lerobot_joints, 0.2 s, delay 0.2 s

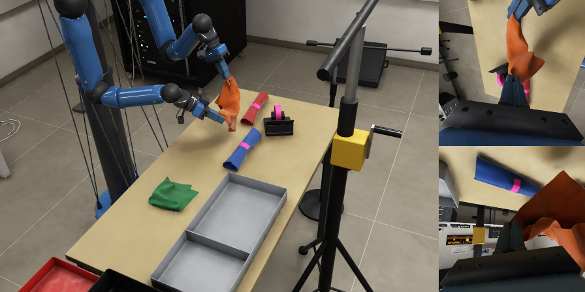R joints -11 -4 106 18 -51 -32, 564 -63 182, 71 39 -58, -56 81 -15, 5. L joints -22 15 120 -9 -112 96, 522 74 297, 41 0 -91, -90 19 -40, 2. Torso joints 840. Base. Camera 1289 -1346 1165, -40 69 -60, 89 46 -6
{"right_j1.pos": -11.5, "right_j2.pos": -3.8, "right_j3.pos": 106.2, "right_j4.pos": 18.1, "right_j5.pos": -50.7, "right_j6.pos": -32.3, "right_grip.pos": 6, "left_j1.pos": -21.9, "left_j2.pos": 14.7, "left_j3.pos": 120.3, "left_j4.pos": -9.2, "left_j5.pos": -112.2, "left_j6.pos": 95.7, "left_grip.pos": 3, "t1.pos": 840.1, "forward.pos": 0.0, "left.pos": 0.0, "turn_left.pos": 0.0}

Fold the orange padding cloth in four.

{"right_j1.pos": -5.4, "right_j2.pos": -1.8, "right_j3.pos": 109.4, "right_j4.pos": 28.3, "right_j5.pos": -61.9, "right_j6.pos": -49.2, "right_grip.pos": 0, "left_j1.pos": -18.6, "left_j2.pos": 12.6, "left_j3.pos": 119.1, "left_j4.pos": -7.0, "left_j5.pos": -111.0, "left_j6.pos": 89.2, "left_grip.pos": 0, "t1.pos": 840.1, "forward.pos": 0.0, "left.pos": -0.1, "turn_left.pos": 0.0}
